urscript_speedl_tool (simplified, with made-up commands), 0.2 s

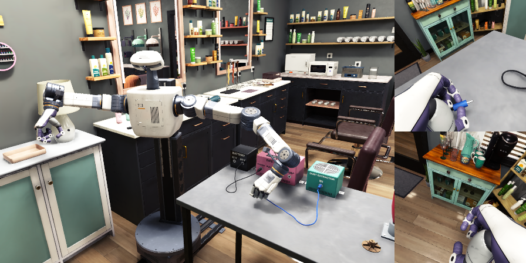R -615 390 1084, 38 92 -11, -64 17 -75, 12, tips 18 28 106, 18 67 108, 6 43 74, -10 40 66, -21 39 59. L 242 664 1054, -16 93 32, 80 -7 60, 0, tips 18 -34 106, 19 -56 108, 7 -44 67, -10 -40 59, -21 -40 54. Camera 693, -1 32 95, 100 3 0

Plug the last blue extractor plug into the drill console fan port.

right: speedl(in_tool([0.000, 0.000, 0.000, 0.00, 0.00, 0.00]), a=5)
right: rq_move(222)
right: set_thumb([0.000, 0.000, 0.000])
right: set_index([0.000, 0.000, 0.000])
right: set_middle([0.000, 0.000, 0.000])
right: set_ring([0.000, 0.000, 0.000])
right: set_little([0.000, 0.000, 0.000])
left: speedl(in_tool([0.046, 0.116, -0.057, -0.76, -0.34, 0.80]), a=5)
left: rq_move(255)
left: set_thumb([0.003, -0.013, -0.007])
left: set_index([0.005, 0.009, -0.006])
left: set_middle([0.000, 0.000, -0.014])
left: set_ring([0.000, -0.002, -0.005])
left: set_little([-0.002, -0.004, -0.006])
